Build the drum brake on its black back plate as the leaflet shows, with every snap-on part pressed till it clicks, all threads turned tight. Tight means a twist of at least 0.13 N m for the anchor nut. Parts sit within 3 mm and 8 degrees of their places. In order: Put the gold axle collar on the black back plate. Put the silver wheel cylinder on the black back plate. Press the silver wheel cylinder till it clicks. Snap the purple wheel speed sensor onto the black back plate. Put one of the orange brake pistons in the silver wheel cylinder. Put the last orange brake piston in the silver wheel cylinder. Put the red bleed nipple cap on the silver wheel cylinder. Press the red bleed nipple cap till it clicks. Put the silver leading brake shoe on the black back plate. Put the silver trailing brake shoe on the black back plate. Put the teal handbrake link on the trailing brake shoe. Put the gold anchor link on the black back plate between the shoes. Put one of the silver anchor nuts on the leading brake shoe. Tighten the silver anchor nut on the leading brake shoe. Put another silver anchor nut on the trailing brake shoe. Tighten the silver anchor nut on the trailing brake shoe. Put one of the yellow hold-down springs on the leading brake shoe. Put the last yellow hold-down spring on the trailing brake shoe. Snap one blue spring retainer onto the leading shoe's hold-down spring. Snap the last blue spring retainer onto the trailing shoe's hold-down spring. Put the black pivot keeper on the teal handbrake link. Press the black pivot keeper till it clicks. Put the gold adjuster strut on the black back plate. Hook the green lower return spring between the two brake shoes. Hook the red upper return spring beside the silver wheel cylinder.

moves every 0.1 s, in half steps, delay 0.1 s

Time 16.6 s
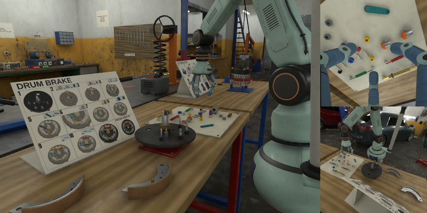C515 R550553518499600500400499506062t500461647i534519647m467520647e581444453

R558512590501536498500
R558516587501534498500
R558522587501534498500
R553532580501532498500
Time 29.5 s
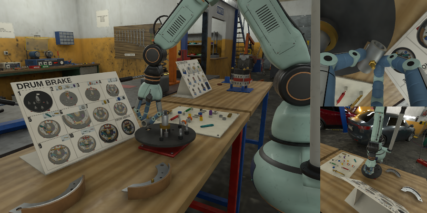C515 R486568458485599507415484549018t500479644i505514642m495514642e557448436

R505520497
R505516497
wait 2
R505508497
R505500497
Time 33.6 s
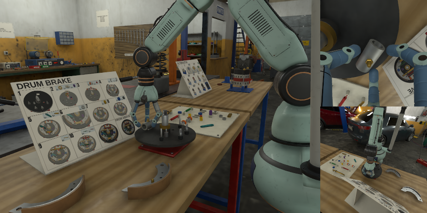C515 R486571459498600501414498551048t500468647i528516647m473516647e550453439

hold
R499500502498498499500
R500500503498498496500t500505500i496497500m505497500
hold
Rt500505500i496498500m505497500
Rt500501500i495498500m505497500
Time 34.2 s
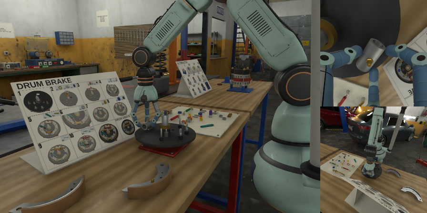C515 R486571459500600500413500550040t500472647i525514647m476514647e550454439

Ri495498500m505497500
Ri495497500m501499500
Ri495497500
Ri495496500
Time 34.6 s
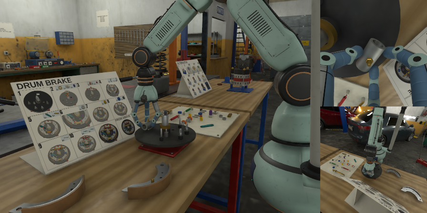C515 R486571459500600500413500550035t500472647i521513647m479513647e550454439

Ri495496499
Ri494495499
Ri498498499m501499500
Rt500511496i488492493m512492494
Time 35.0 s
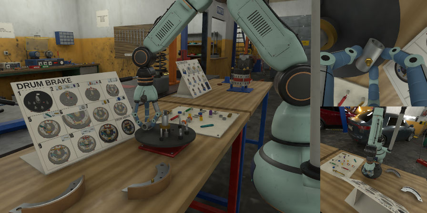C515 R486571459500600500413500550033t500471647i517511648m479513647e550454439

Rt500520492i478486486m523486487
Rt500526488i472482480m528483482
Rt500524489
Rt500526488i485483487m515485488
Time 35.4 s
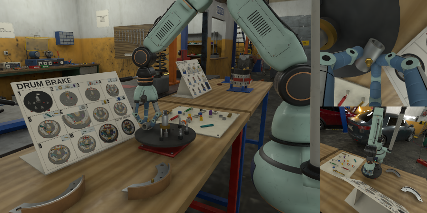C515 R486571459500600500413500550017t500473646i505510642m493510642e550454439

Rm514484489
Ri486482488m513484489
hold
R500502500t500529485i483479483m517480484
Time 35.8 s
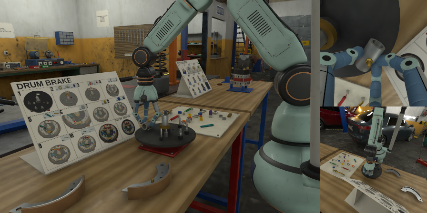C515 R486571459500600500413500550017t500474646i504510643m492510643e550453439

R500508500t500533481i478476476m522478478
R500512500t500534480i478475475m523477476
R501516498
R501520498498500499500t500533481
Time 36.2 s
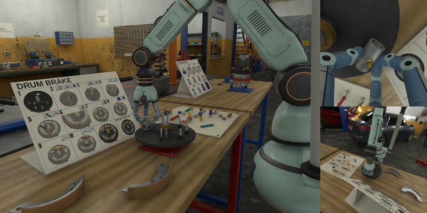C515 R486571459499600500413499550016t500474646i504510642m493510642e549454439

R500524500i475478474m525480476
R500526500
hold
hold
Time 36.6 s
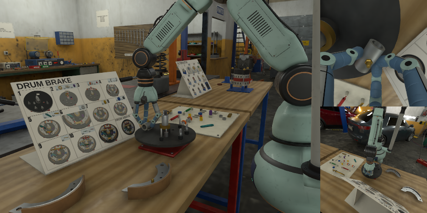C515 R486572459499600500413499550016t500474646i503510642m494510641e549454439

R500518500t500533482i476478475
R500510500
R500502500
R499496502
R499494502i476477474
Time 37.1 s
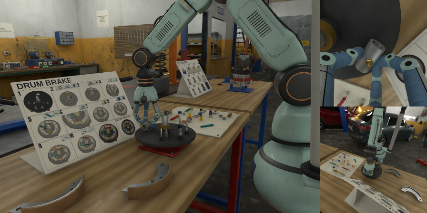C515 R486572459500600500413500550017t500474646i503511642m494511642e549454439

hold
hold
Rt500518493i486488489m513489490
Rt500501500i499500500m501500500
Rt500498500i502501500m498501500
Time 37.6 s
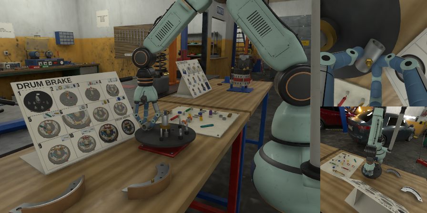C515 R486571459500600500413500550017t500474646i504510642m493510642e550454439

Rt500496500i503502500m497502500
Rt500494499i512505501m490505501
Rt500493500i515505503m487504503
Rt500497500i516503503m487503503
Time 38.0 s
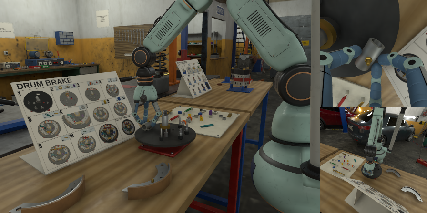C515 R486571459500600500413500550033t500467646i514514644m485514643e550454439

Rt500503501i511501503m491501503
R503490500m494500502
R503470503500498500500t500504500i504500500
R516454516500490500500t500505500i496496500m503497501
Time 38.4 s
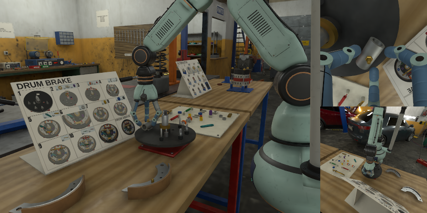C515 R486568459500600500413500549043t500469647i524515647m475515646e551452439

R536446535500478500500t500505500i496497500
R557452553500468500500t500505500
R574466567500458500500t500505500i497498500m504498500
R582480576501452498500t500504499i495497498m506497498
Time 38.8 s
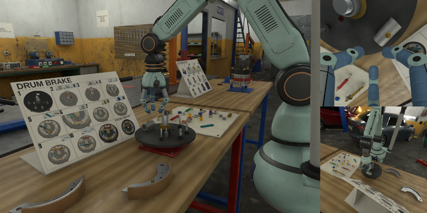C515 R498558470499600499404499527032t500475647i520512647m479512647e562446440

R587488580501450498500t500513495i484490492m517490491
R588494581500450497500t500505498i494496497m507496497
R588500581500450497500t500510496i489493494m511493494
R589504584501448498500t500494503i509505505m491505505
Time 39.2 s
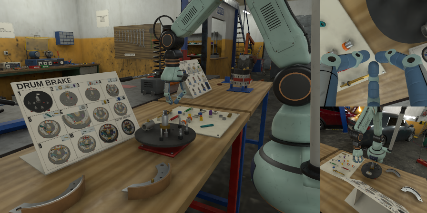C515 R517556488499600499401499489009t500484643i510505642m491505642e571443443

R587504583501448498500
R592504584501446498500i510506505
R592506584501446498500
R587510583501448498500
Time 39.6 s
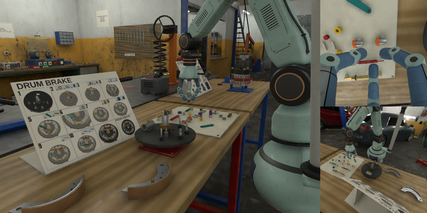C515 R534557504499600499410499456025t500479646i518510646m483510646e575443447

R589514584501448498500m499501500
R587518580501452498500
R578522572501456498500
R565534562501460498500
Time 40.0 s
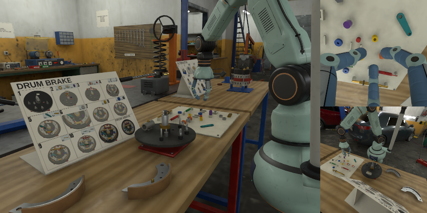C515 R555560524499600499436499423027t500478646i519511647m481511647e579447459

R556548554503466500500
R541554539503476500500
R519550518501488498500
R505536504
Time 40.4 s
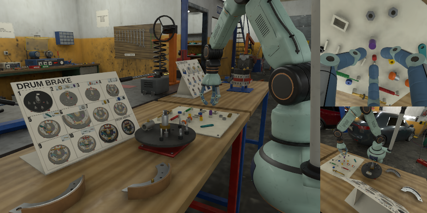C515 R563571532500600499452499412028t500478646i519511647m481511647e580452469

R501516498
hold
hold
hold
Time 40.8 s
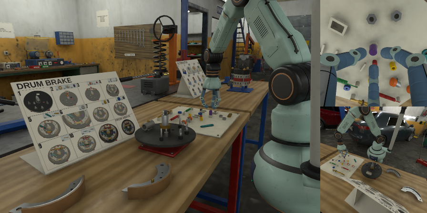C515 R564573532500600500452500412028t500478646i519511647m481511647e580453470

R499514502
R499526502
R499528502
R500522500
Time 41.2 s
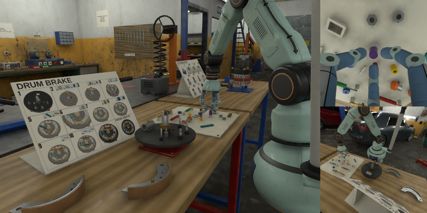C515 R563578532500600500452500412028t500478646i519511647m481511647e579455472

R500512500
R500504500
hold
Rt500505500i496498500m504497500
hold
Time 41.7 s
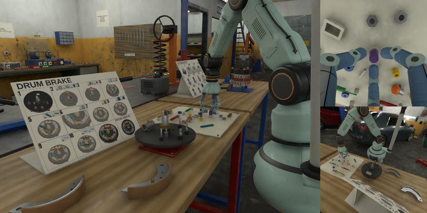C515 R563579532500600500452500412027t500478646i519511647m481511647e579456473

Rt500505500i496498500m504497500
Rt500505500i495498500m505497500
Rt500505500i496498500m505498500
Rt500505500i496497500m505498500
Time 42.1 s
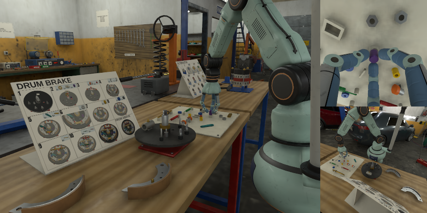C515 R563579532500600500452500412015t500485647i514508647m486508647e579456473

Rt500501499i499499499m502499499
Rt500515492i480488487m520488487
Rt500529480i464479468m535479468
Rt500537470i457475452m542476451
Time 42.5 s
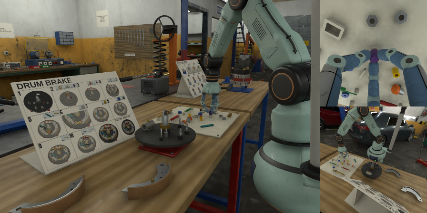C515 R563579532500600500452500412010t500487646i512507646m489506646e579456473

R500498500i458476453m541477453
R500492500
R500484500
R500476500t500534472i459475453
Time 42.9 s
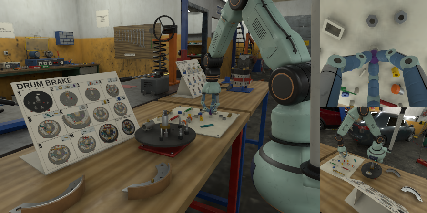C515 R563578532500600500452500412008t500489645i511508646m490506645e579455472

R500474500
R500482500
hold
hold
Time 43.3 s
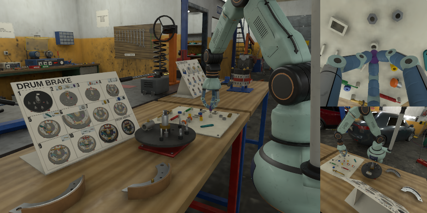C515 R563574532500600500452500412008t500489645i511508646m490506645e580453470

hold
R497480495
R490460487
R475450464
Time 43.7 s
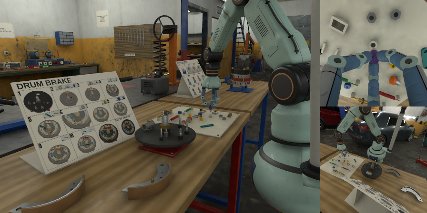C515 R562569531500600500452500413008t500489645i511508646m490506645e580451467

R461450444
R451454428
R446464421
R444472420
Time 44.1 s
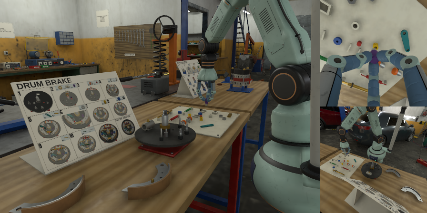C515 R554560518500600500452500412008t500489645i511508646m490506645e580446457

R443476419
R441478417
R441482417
R441484415
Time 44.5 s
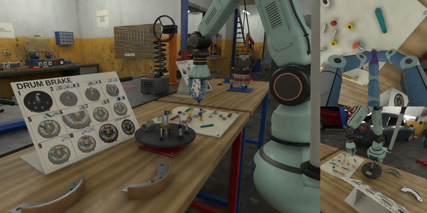C515 R540555498500600501452501412008t500489645i511508646m490506645e580440442

R443486416499498502500
R443488419
R441490417
R441494415t500534473i459474453
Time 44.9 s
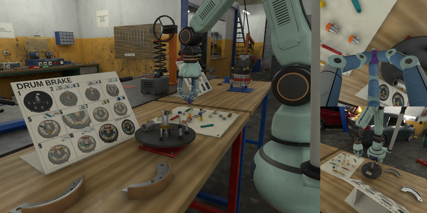C515 R527552479500600501452501412008t500489645i511508646m490506645e581438434

R441502415
R441514417
R443528421
R458548444
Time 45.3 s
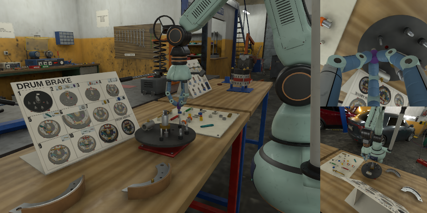C515 R515555460500600501452501412008t500489645i511507646m490506645e577439432

R474560465
R487558484
R497542495
R500522500
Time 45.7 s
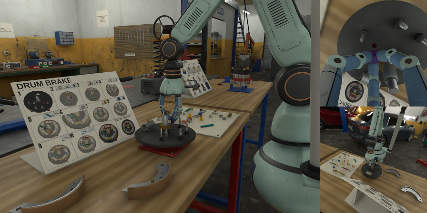C515 R511566456500600500452500412008t500489645i511507646m490506645e568442434

hold
hold
R500502500
R501506498
R501512498
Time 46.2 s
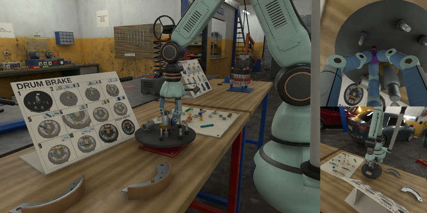C515 R511567456500600500452500412008t500489645i511507646m490506645e568443435

R500516500
R500518500i459474452m541477454
R500518500
hold
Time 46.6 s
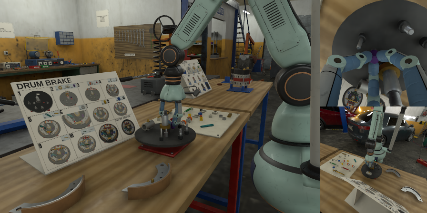C515 R512571456500600500452500412008t500489645i511507646m490506645e565444436

hold
R500508500
R500514500
R500518500
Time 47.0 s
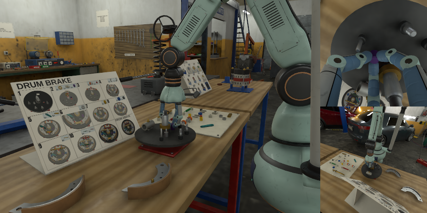C515 R512572456500600500452500412008t500489645i511507645m490506645e565444436

R500522500t500534472i459475454
R500526500
R500530500
hold
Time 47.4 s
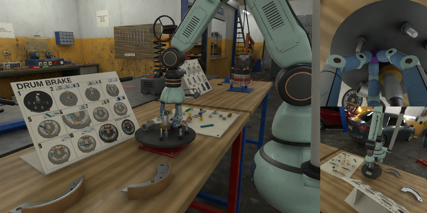C515 R512572456499600500452500412008t500489644i511507645m490506645e564444436

Ri459475456
R500520500
R500510500
R500502500
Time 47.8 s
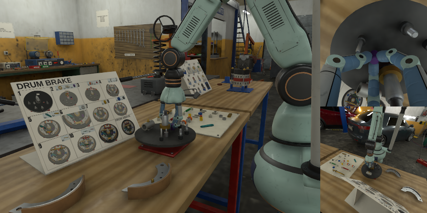C515 R512572456500600500452500412008t500489644i511507645m490506645e565444436

R500496500
R500494500
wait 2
Rt500520488i475485481m525486481
Rt500500499i499500500m501500500
Rt500498500i501501500m499501500
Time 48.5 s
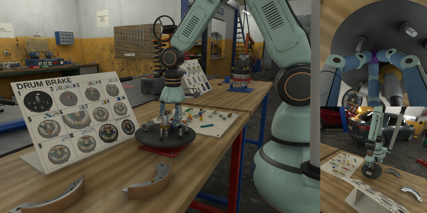C515 R512572456500600500452500412009t500488645i512507645m490506645e565444436

Rt500497500i502501500m498501500
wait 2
Rt500501499
hold
R502490501t500501500
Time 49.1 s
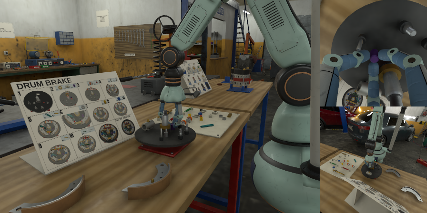C515 R512571456500600500452500412015t500485644i514509646m487507646e565444436

R502468504500504500500
R505456512500512500500t500490501i509505500m490506500
R511456525500524500500t500488502
R513464537500536500500t500489502m490506501
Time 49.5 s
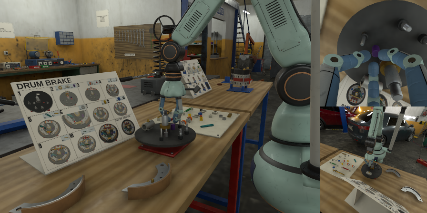C515 R512564458500600500447500415023t500481645i517511646m483509646e571441434

R515476544500542500500i504502501
R521486553501552498500i502501501
R528492570501566498500t500498500
R532498581500576500500t500499500i501500500
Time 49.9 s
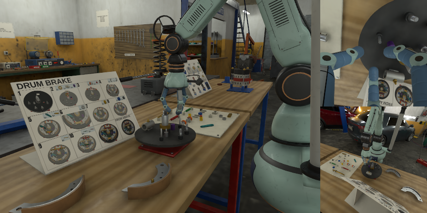C515 R516559469500600500420500440038t500473647i523514647m476514647e574441436

R533504585500582500500
R534508588501584498500
R535512586501584498500
R533514585502582501500
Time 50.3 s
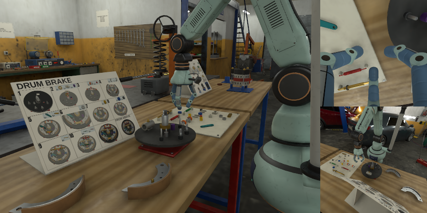C515 R523560485500600499400500491039t500472647i524514647m476514647e573442442

R533516585503582500500
R532518581501578498500
R526520569501568498500
R522520558503556500500
